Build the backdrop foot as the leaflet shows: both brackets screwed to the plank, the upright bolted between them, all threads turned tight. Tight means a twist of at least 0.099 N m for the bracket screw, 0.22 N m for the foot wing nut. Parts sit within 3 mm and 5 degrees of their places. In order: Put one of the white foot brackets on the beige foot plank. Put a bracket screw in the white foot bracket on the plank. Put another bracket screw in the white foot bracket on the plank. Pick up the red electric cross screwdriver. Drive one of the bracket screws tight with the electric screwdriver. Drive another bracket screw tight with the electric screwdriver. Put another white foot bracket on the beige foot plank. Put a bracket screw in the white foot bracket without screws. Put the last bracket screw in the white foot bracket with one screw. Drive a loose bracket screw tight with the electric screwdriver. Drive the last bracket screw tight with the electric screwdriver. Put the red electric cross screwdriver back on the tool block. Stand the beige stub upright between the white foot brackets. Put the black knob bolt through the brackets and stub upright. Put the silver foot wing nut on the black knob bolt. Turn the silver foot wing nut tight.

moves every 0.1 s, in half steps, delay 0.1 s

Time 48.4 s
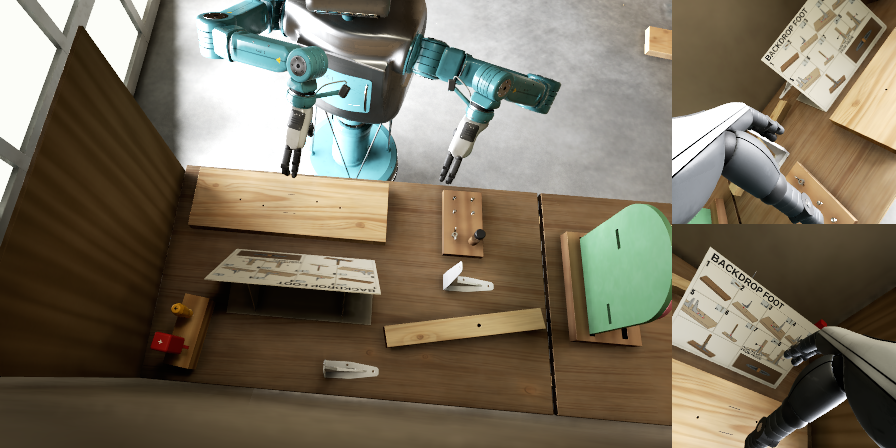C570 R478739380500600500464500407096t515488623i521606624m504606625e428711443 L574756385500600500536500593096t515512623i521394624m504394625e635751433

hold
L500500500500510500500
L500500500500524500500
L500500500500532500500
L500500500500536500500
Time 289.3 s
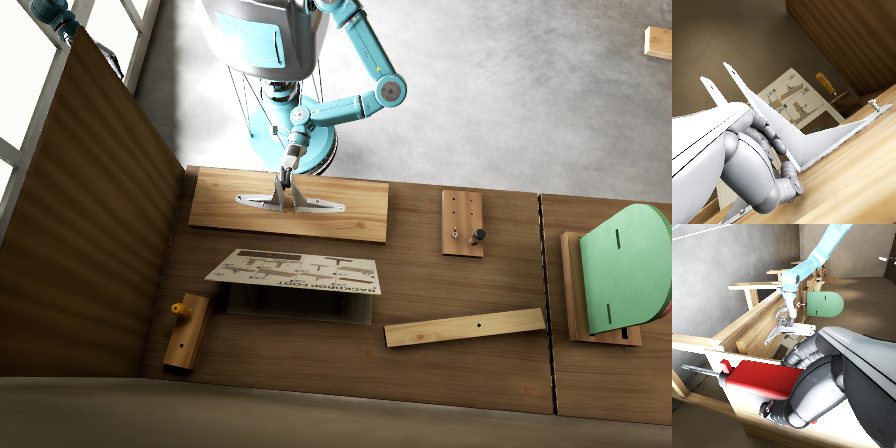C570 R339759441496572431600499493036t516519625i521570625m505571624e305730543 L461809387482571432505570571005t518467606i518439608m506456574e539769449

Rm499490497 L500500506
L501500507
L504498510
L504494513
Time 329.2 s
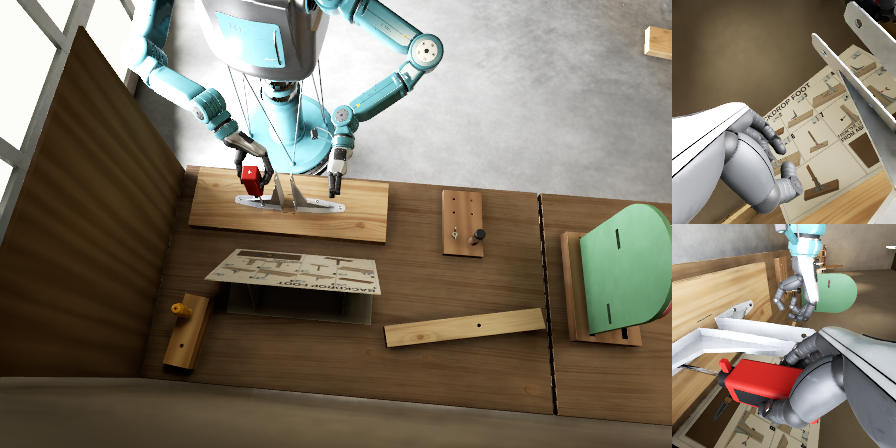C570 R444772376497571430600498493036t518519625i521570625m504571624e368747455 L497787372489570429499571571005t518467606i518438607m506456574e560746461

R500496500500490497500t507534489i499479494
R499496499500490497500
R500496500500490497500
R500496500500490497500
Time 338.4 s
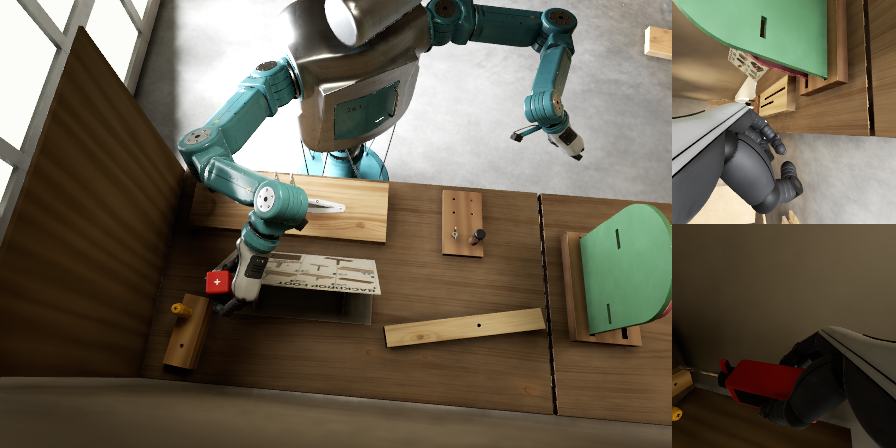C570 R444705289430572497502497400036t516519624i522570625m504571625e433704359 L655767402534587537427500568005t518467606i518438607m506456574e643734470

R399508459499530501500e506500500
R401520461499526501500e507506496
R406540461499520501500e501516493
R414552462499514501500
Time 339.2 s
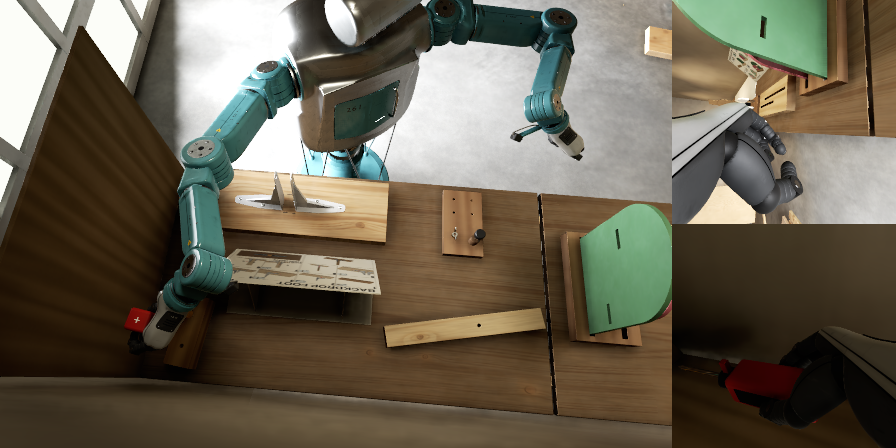C570 R405724274431571516475497403036t516519624i522570625m504571625e432711357 L655767402534587537427500568005t518467606i518438607m506456574e643734470

R463600480
R477604486
R489602492
R494594494e482534507
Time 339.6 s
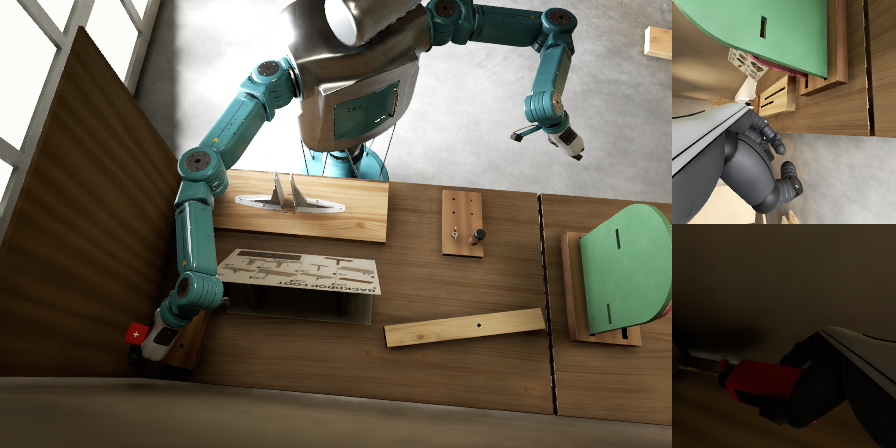C570 R398746270431571515475497403036t516519624i522570625m504571625e427721356 L655767402534587537427500568005t518467606i518438607m506456574e643734470

R499574499
R500552500
R501526501
hold
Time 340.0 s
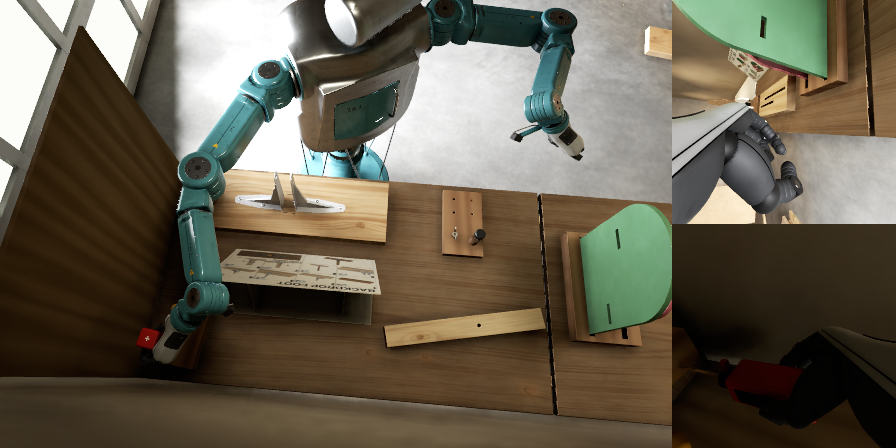C570 R397761269431571515475496403036t516519624i522570625m504571625e424728357 L655767402534587537427500568005t518467606i518438607m506456574e643734470

R501498501
hold
hold
R503506503500496497500
R506514506501492496500
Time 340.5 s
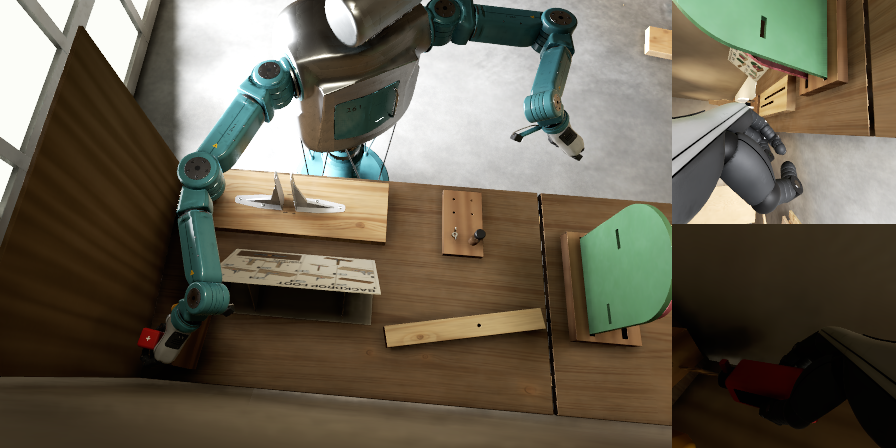C570 R397761269431571515476496403036t516519624i522570625m504571625e423728358 L655767402534587537427500568005t518467606i518438607m506456574e643734470

R504516504
R501514501
R503508500
hold
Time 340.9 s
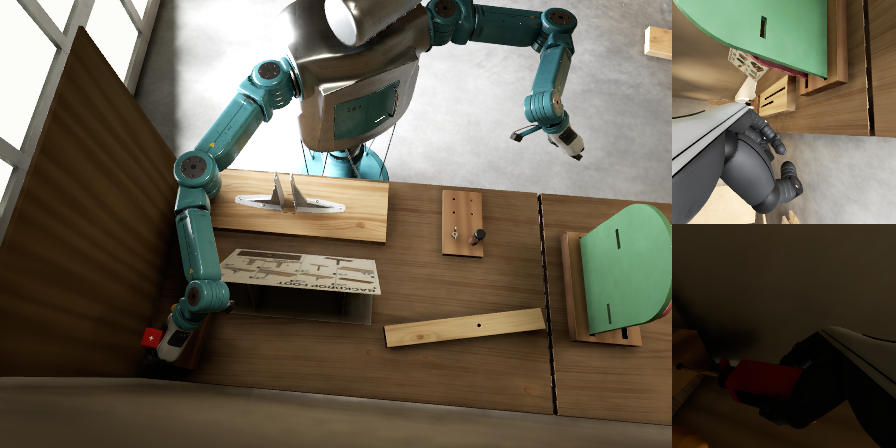C570 R398765270432572513479498402036t516519624i522570625m504571625e421729359 L655767402534587537427500568005t518467606i518438607m506456574e643734470

hold
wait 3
R500496500
hold
hold
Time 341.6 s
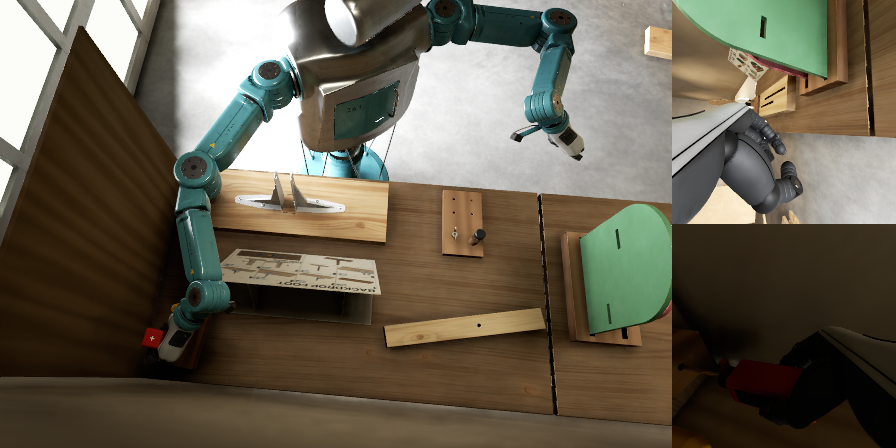C570 R398765270432572513479498402036t516519624i522570625m504571625e421729359 L655767402534587537427500568005t518467606i518438607m506456574e643734470

hold
R500520500
R500542500
R500554500
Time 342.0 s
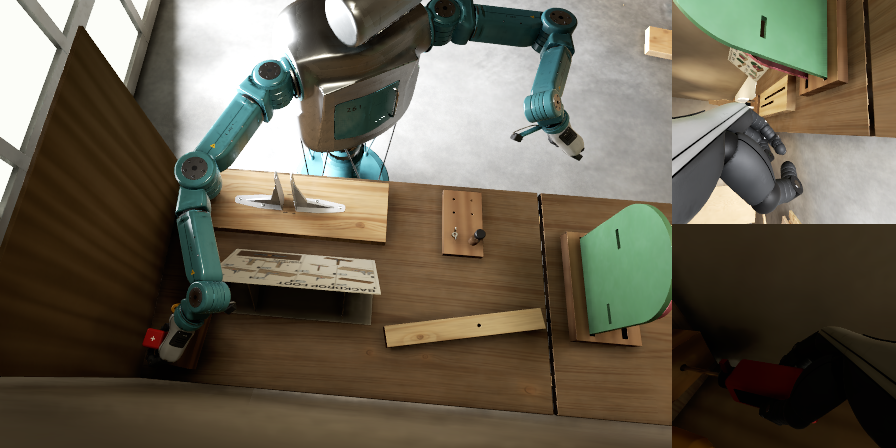C570 R398768270432572513479498402036t516519624i522570625m504571625e421730358 L655767402534587537427500568005t518467606i518438607m506456574e643734470

R501552501
R501542501
R501528501
R500514500
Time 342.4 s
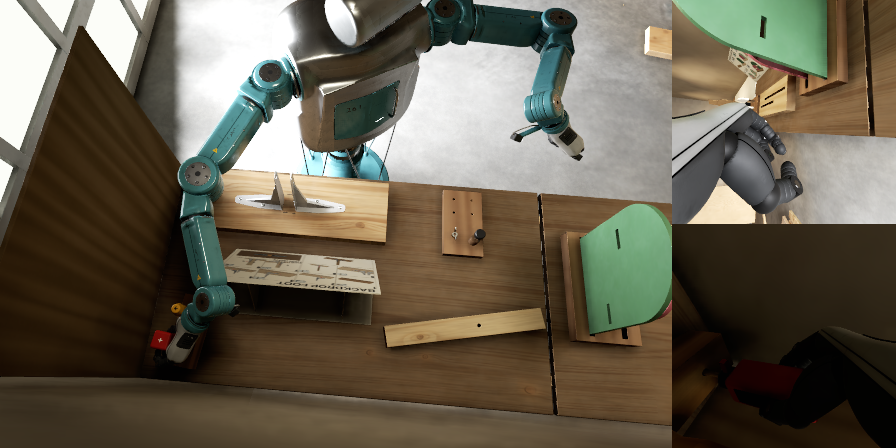C570 R398778270432572513479497402036t516519624i522570625m504571625e422734358 L655767402534587537427500568005t518467606i518438607m506456574e643734470

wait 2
Rt501533489i498478492m501490497
Rt500526494i498483495m501492498
Rt500509499i500494499m500497500
Rt500499500i501500500m499500500
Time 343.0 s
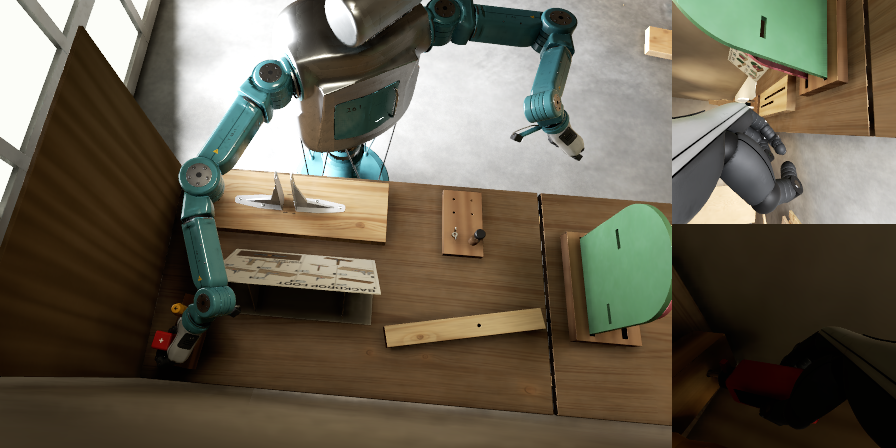C570 R398780270432572513479497402036t515519624i520570625m505571625e422735358 L655767402534587537427500568005t518467606i518438607m506456574e643734470

Ri501502500m499501500
R501500501t500499500i500502500m500502500
Rt500499500i500502500m500503500
R500500500t500495500i500506500m500506500
Rt500492500i500511500m500511500
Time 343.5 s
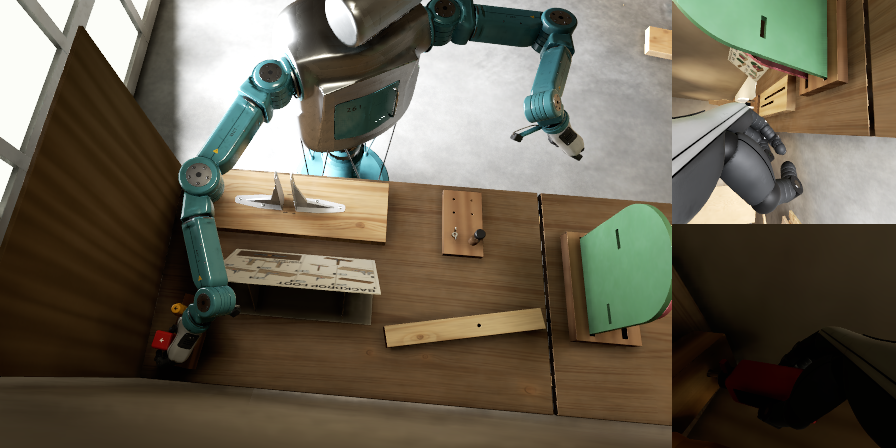C570 R398780270432572513479497402042t516516625i521573625m504573625e422735358 L655767402534587537427500568005t518467606i518438607m506456574e643734470

Ri500510500
Rt499496500i500507500
hold
hold
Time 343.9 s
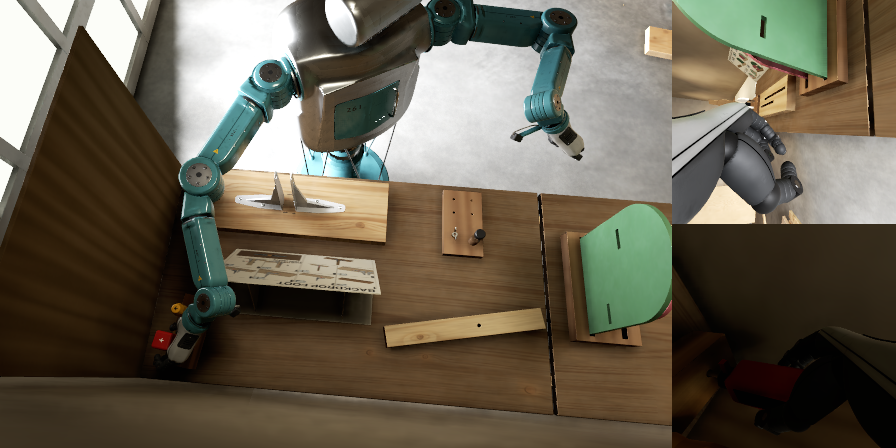C570 R398780270432572513479497402059t516509625i521583626m504584625e422735358 L655768402534587537427500568005t518467606i518438607m506456574e643734470

hold
hold
R517482497
R535464496499500501500
R547452493
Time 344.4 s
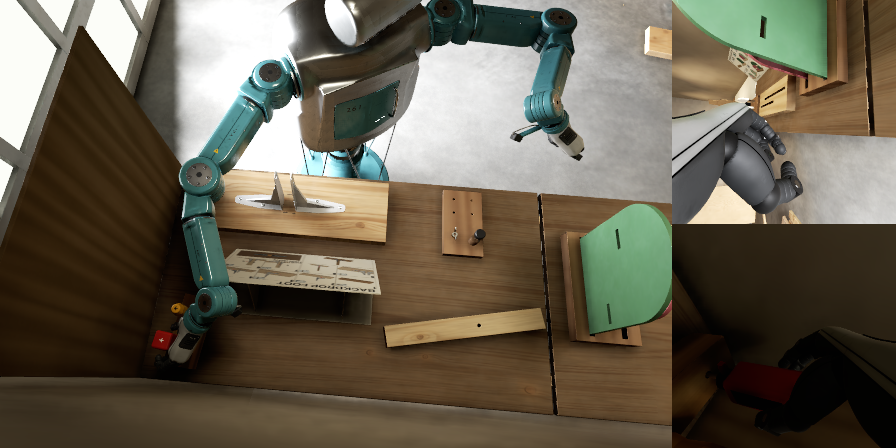C570 R402776269432572513479497402060t515509625i521584626m504584625e423734358 L655767402534587537427500568005t518467606i518438607m506456574e643734470

R548450491e524472490
R545440494500498500500e518470493
R540428497500496500500e513470496
R534414500500492500500
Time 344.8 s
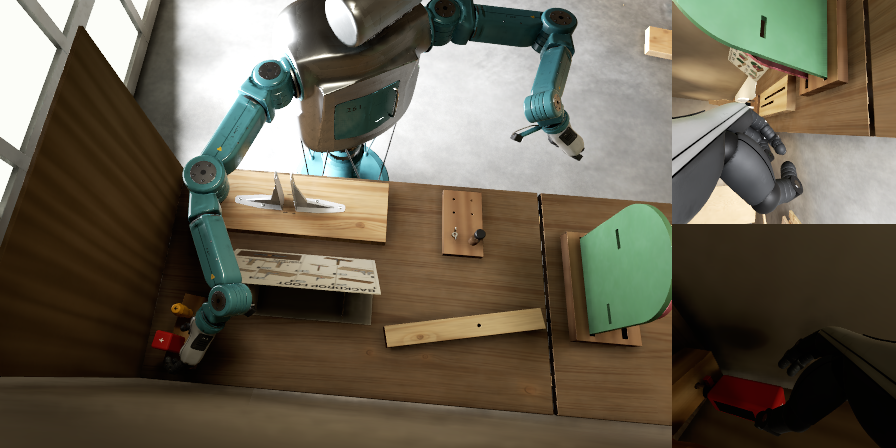C570 R410765268431572512480497402060t515509625i521584626m504584625e426729356 L655768402534587537427500568005t518467606i518438607m506456574e643734470

R531402506500488500500
R531400511500488500500
R537406517501486499500
R551420531501484496500
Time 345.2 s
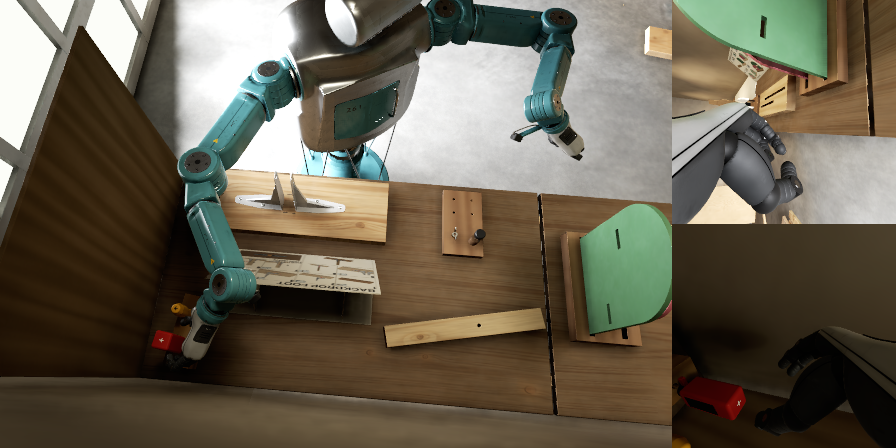C570 R419742270431572505490497401060t515509625i521584626m504584625e426720357 L655767402534587537427500568005t518467606i518438607m506456574e643734470

R562436545501484493500
R572458558503484489500e477480517
R577478565504482487500
R578492569506484486500
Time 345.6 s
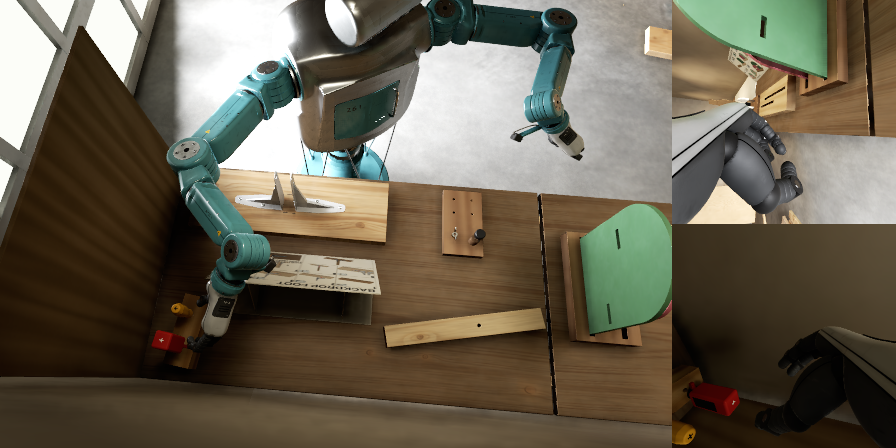C570 R432733279435576497501498400060t515509625i521584626m504584625e422717360 L655767402534587537427500568005t518467606i518438607m506456574e643734470

R578498569506484486500
R581500569506484486500
R580500570506484486500
R580500570506484486500e500490503
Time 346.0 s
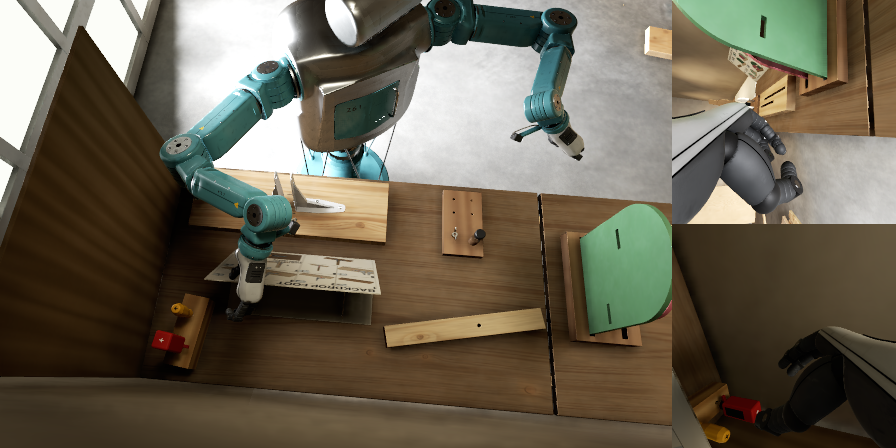C570 R449732294444582492514500401060t515509625i521584626m504584625e418717362 L655768402534587537427499568005t518467606i518438607m506456574e643734470

R581500569506484486500
R581500569506484486500
R581500569506484486500
R581500569506484486500
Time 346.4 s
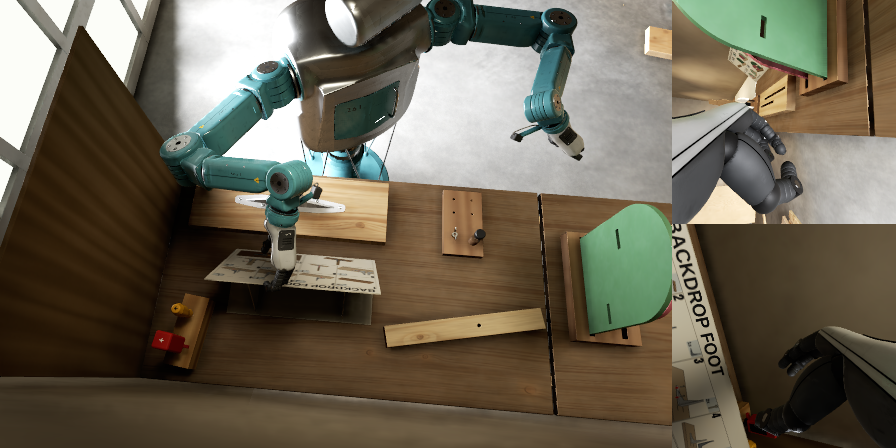C570 R466731309453587487527500404060t515509625i521584626m504584625e419716362 L655767402534587537427500568005t518467606i518438607m506456574e643734470

R581500569507484484500e520486491
R579500568507484484500e521474496
R575500566506484486500e523470497
R561500555504488490500
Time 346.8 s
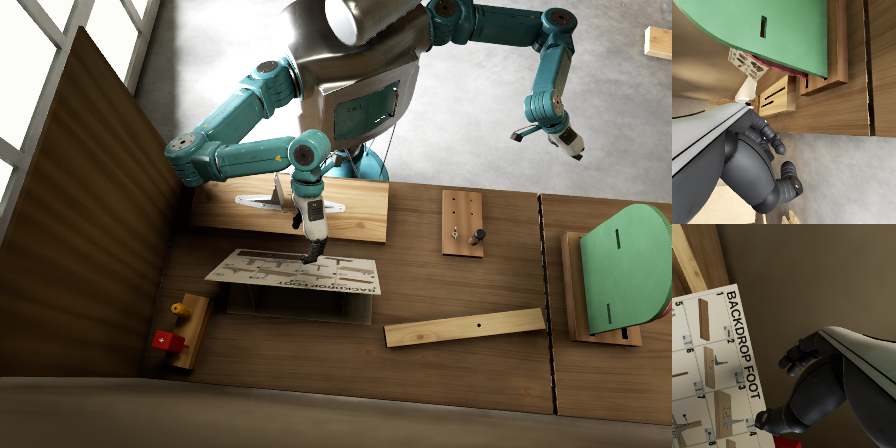C570 R484731323464592485538500408060t515509625i521584626m504584625e423712361 L655767402534587537427500568005t518467606i518438607m506456574e643734470

R543500537503492492500
R521502518503496494500
R507500504
hold
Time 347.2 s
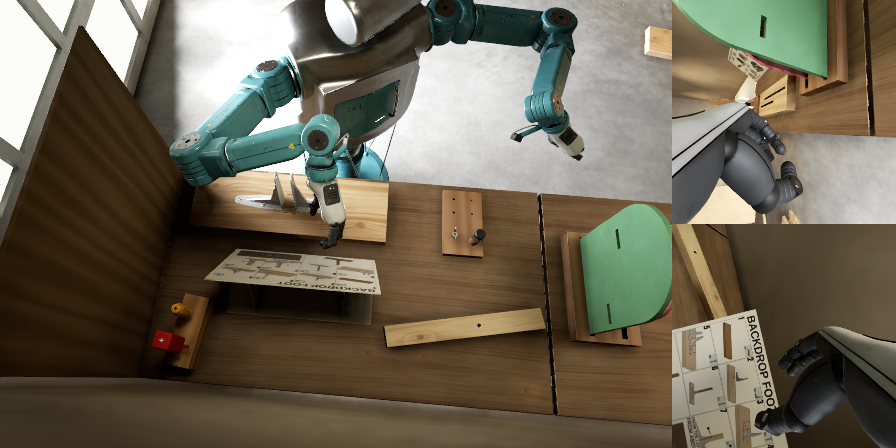C570 R492731330469594485543500410060t515509625i521584626m504584625e427709360 L655768402534587537427499568005t518467606i518438607m506456574e643734470

R500500500
hold
B499501495
B498504487
B498506478
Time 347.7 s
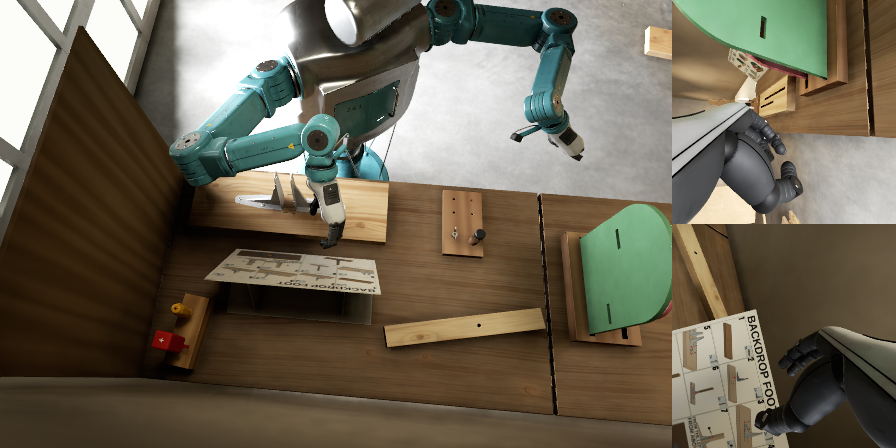C570 R491731330469594485542500409060t515509625i521584626m504584625e426709360 L655768401534587537427500568005t518467606i518438607m506456574e643734469

B497509469
B496511460
B495514452
B494516445
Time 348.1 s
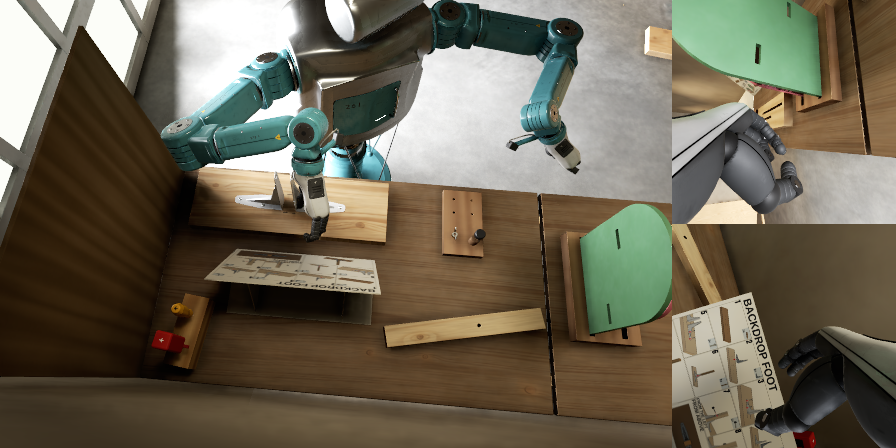C570 R481731335468594488534500406060t515509625i521584626m504584625e420709371 L651768391537587533434499575005t518467606i518438607m506456574e646734459

B494517439
B493519433
B493520428
B493521425
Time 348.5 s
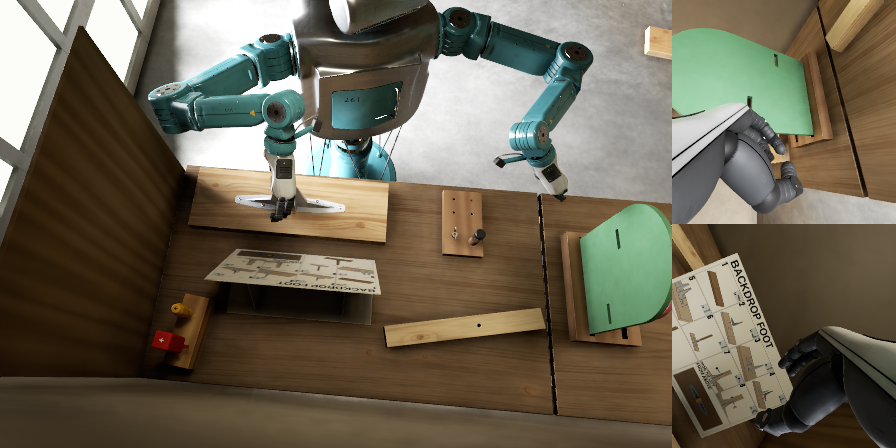C570 R463731348466594494516500401060t515509625i521584626m504584625e409709394 L641767370543587526449499586005t518467606i518438607m506456574e648734439

B493522423
B492523421
B492522421
B493522422
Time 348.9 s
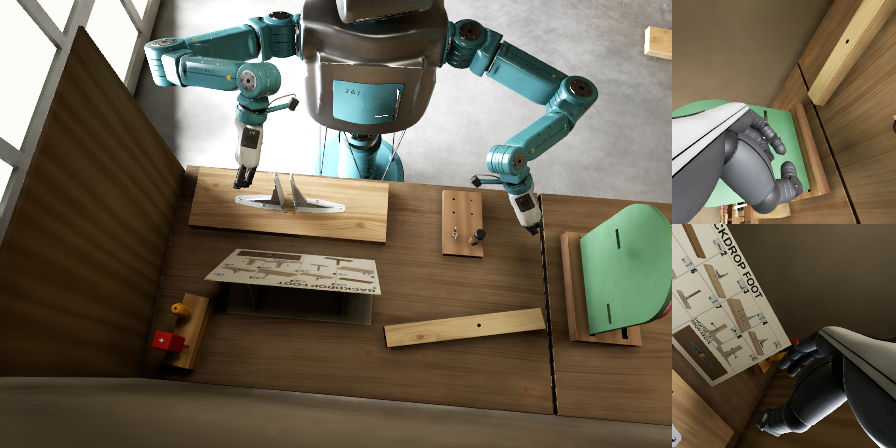C570 R442731371466594504489500401060t515509625i521584626m504584625e402709434 L619768345548587514474499596005t518467606i518438607m506456574e644734406

B493522424
B493521426
B493520430
B494518435
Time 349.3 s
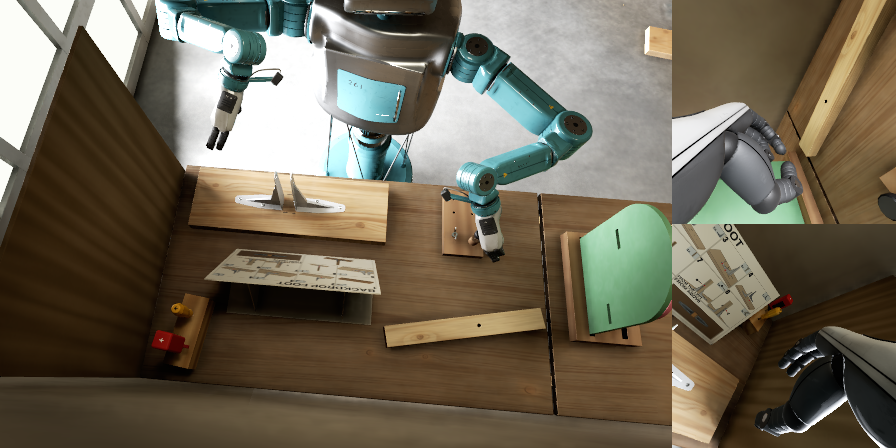C570 R431731392467594510469500405060t515509625i521584626m504584625e404709458 L598768330550587504494499600005t518467606i518438607m506456574e637734388

B494516441
B494515448
B495513455
B496510463
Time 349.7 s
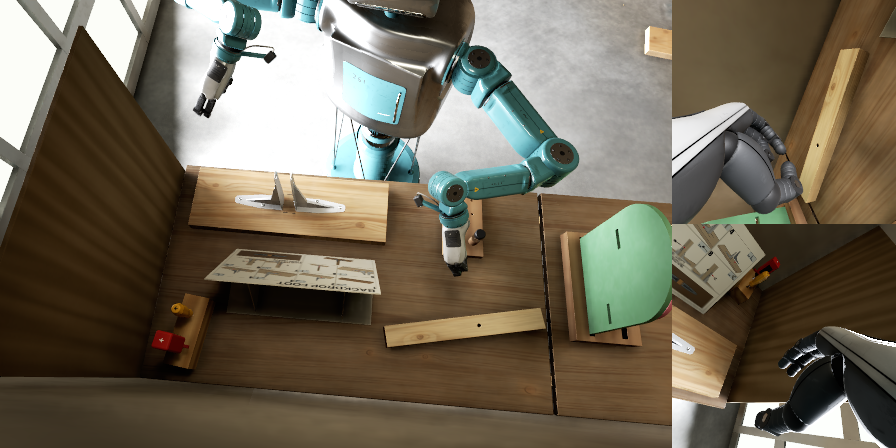C570 R424731413470594516451500413060t515509625i521584626m504584625e410709483 L577768321550587494513499599005t518467606i518438607m506456574e626734371

B497508472
B498505481
B499503490
hold
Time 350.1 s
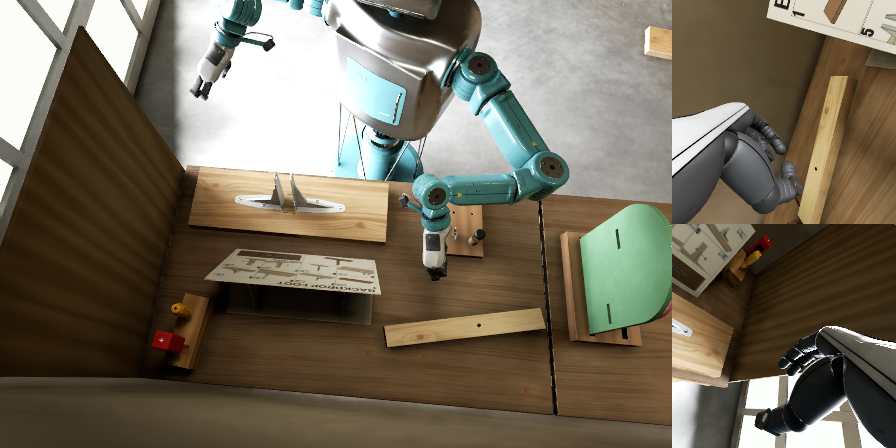C570 R422731424472594519443500418060t515509625i521584626m504584625e415709495 L566767318549587489522499598005t518467606i518438607m506456574e619734362

hold
hold
hold
Li500500501
Lt500504504i499497505m500500504
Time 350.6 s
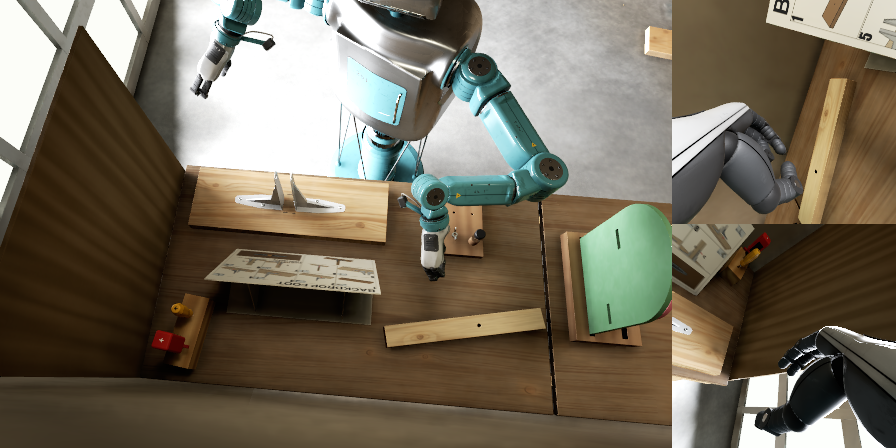C570 R422731424472594519443500418060t515509625i521584626m504584625e415709495 L566767318549587489522500597005t518467606i518438607m506456574e619734362

Lt500514514i497483516m499498520
Lt500530518i499468517m498478542
Lt498538513i501463510m498445546
Lt500531504i503475501m499446531
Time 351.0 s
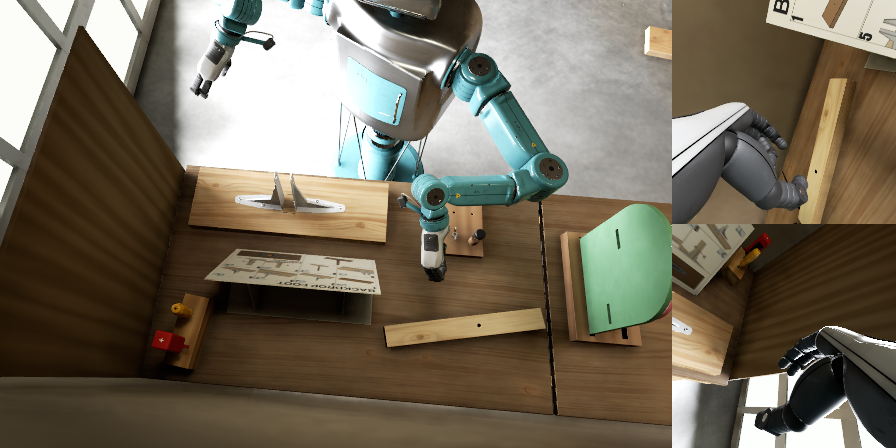C570 R422731424472594519443500418060t515509625i521584626m504584625e415709495 L566767318549587489522500597057t518494625i516407626m504438615e619734362

Lt498517498i502488498m500462510
Lt498507498i504496499m500480500
Lt498503499
hold
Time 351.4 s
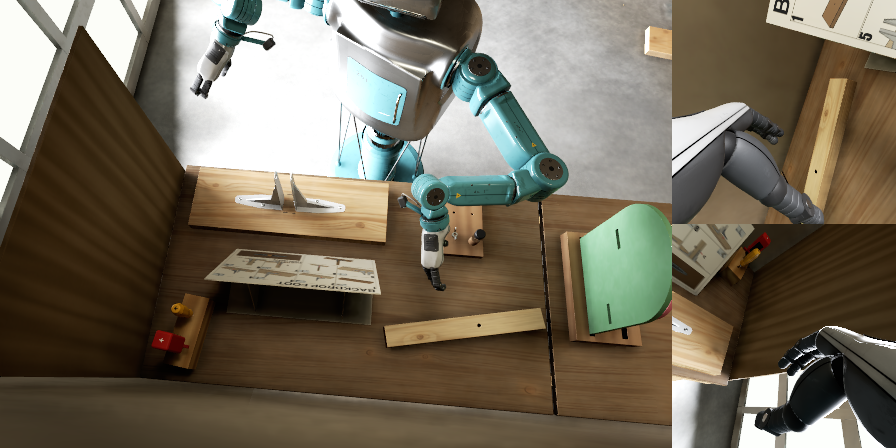C570 R422731424472594519443500418060t515509625i521584626m504584625e415709495 L566767318549587489522500597096t516512623i520396625m504397626e619734362

hold
L510516476499492499500t500497501i500503501m500503500
L521534450496484499500t500492501i500508501m500508500
L528548432496478499500i500508501m500501500
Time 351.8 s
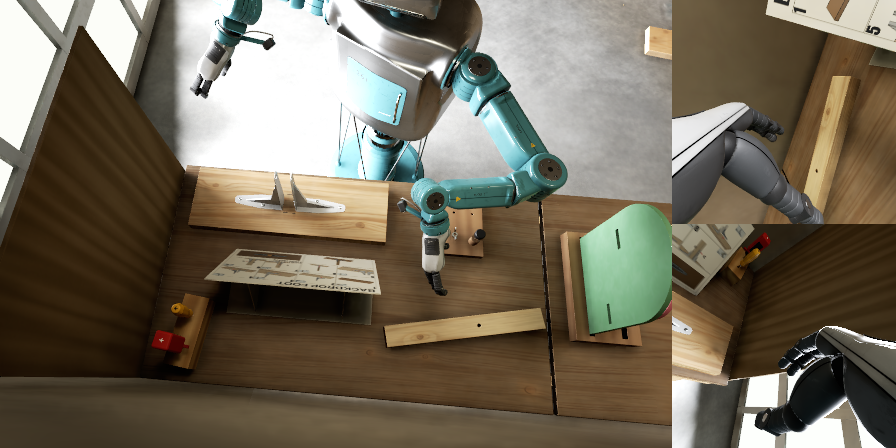C570 R422731424472594519443500418060t515509625i521584626m504584625e415709495 L568770315549586491518500598096t515511623i521396625m504395625e619734362

L529554425496476499500t500494502i500504501m500503500
L525560421496476499500t500498500i500501500m500502500
L517566421497478500500t500496500i500504500m500504500
L507570422501480501500t500497500i500503500m500505500
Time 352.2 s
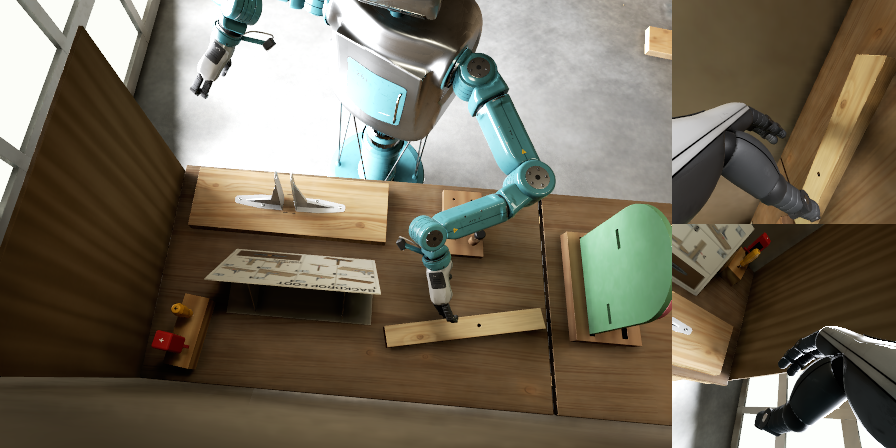C570 R422731424472594519443500418060t515509625i521584626m504584625e415709495 L573782299551586498501502600088t515504625i521402626m504400625e614739360

L500568426501484501500t500498500i500502500m500505500
L497556441500488503500m500501500
L498540456500492503500t500494500i500503500m500501500
L500520477t500501500i500499500
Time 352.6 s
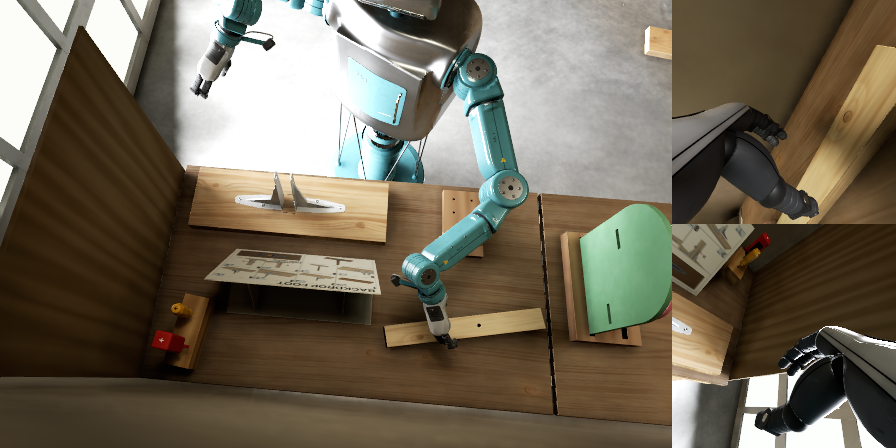C570 R422731424472594519443500418060t515509625i521584626m504584625e415709495 L573795285550586506489500599082t515501625i521405626m504404625e601744357

L499508493t500496500i500502500m500503500
Lt500502500i500499500m500502500
L500500500500500500500
hold
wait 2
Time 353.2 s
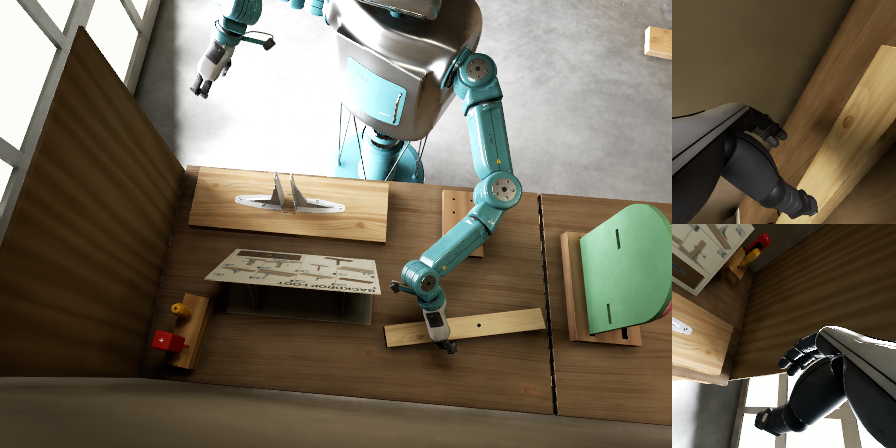C570 R422731424472594519443500418060t515509625i521584626m504584625e415709495 L573797283550587506488500599080t515500625i521406626m504406625e597745357

hold
L513526501t500497500i500503500m500503500e508502503
L528552503i500501500m500501500
L540566505t500500499m500502500
L540568505t500501500
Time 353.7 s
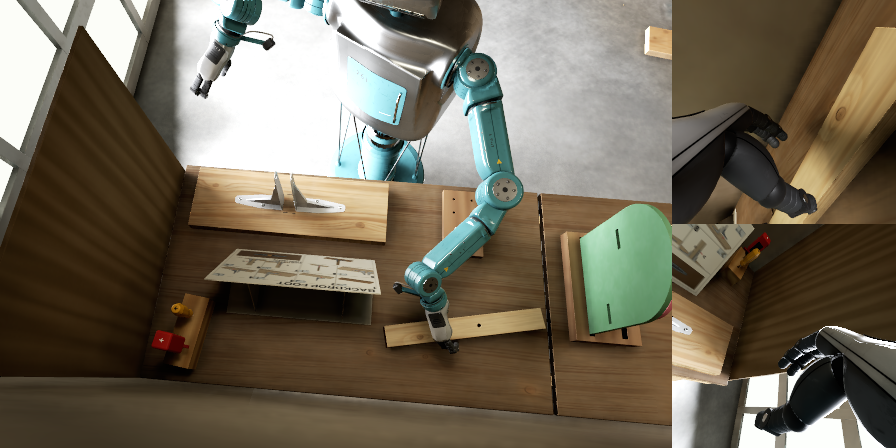C570 R422731424472594519443500418060t515509625i521584626m504584625e415709495 L577804283550587506488500599076t515498625i521407626m504407625e599746357

L531560506t500496500i500503500m500503500
L527548504t500499500i500499500m500500499
L523538503t500495500i500501500m500501500
L518532501t500501500i500501500m500499500
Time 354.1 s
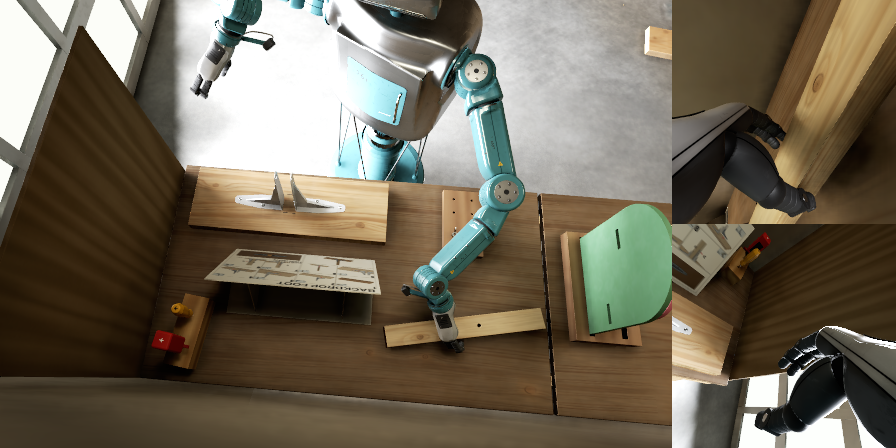C570 R422731424472594519443500418060t515509625i521584626m504584625e415709495 L584816284550587506488500599074t515497625i521407626m504409625e602752359

L510518501
hold
L500500500
hold
Lt500498500i500501500m500503500
Lt500496500i500503500m500505500
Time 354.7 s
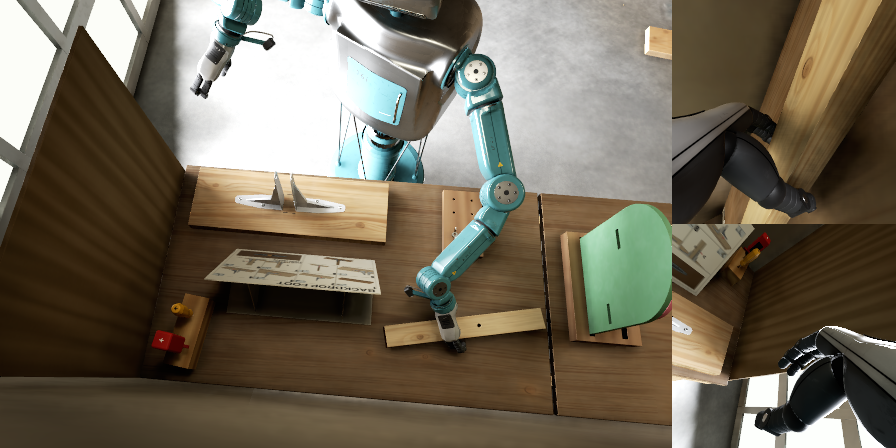C570 R422731424472594519443500418060t515509625i521584626m504584625e415709495 L586819285550587506488500599074t515497625i521409626m504408625e603753360

Lm500505500
Lt500496500i500503500m500505500
Lt500496500i500503500m500505500
Li500503500m500505500
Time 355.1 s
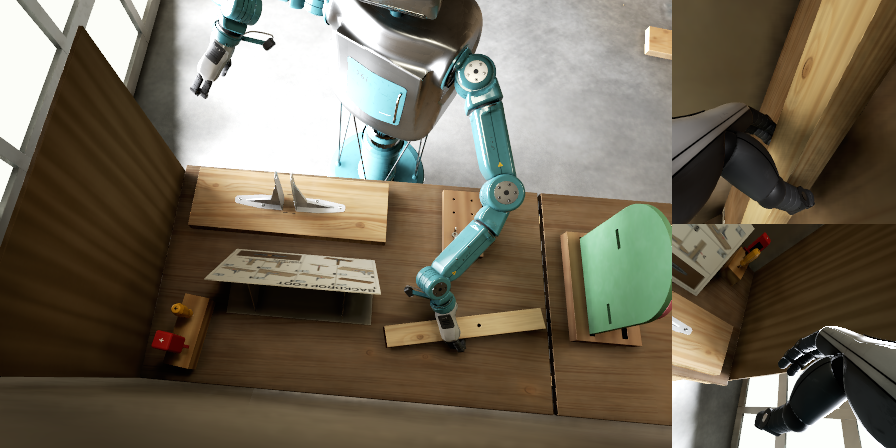C570 R422731424472594519443500418060t515509625i521584626m504584625e415709495 L586819285550587506488500599065t515493625i521412626m504414625e603753360

Lt500496500i500503500m500505500
Li500504500m500505500
Lt500496500m499500500
Lt500496500i500504500m500499500
Lt500501500i500504500
Li500504500
